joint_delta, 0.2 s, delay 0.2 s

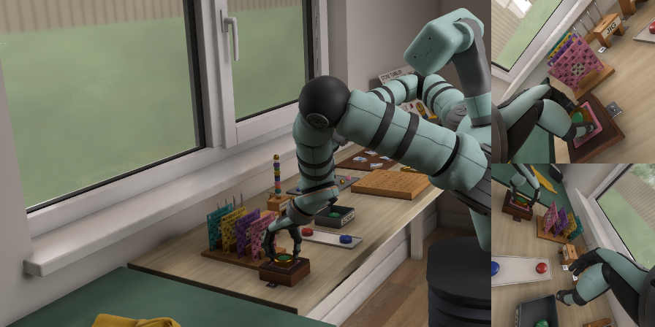R joints 95 95 -75 131 -120 59 -154, 496 -229 132, 0 0 -100, 90 44 0, 40, tips 13 13 105, 17 66 105, 3 66 105. L joints 136 44 -130 119 -145 49 -76, 528 70 49, 1 0 -100, -98 19 -1, 33, tips 23 -14 104, 14 -60 104, 4 -60 105. Torso joints 130. Base. Camera 188 1308 622, 31 -91 -26, -95 -30 -7

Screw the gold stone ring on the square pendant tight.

R501499500500499502501499t500499500m500500500 L499504499503500500502501t501501500i500499500m499499500 B500500500
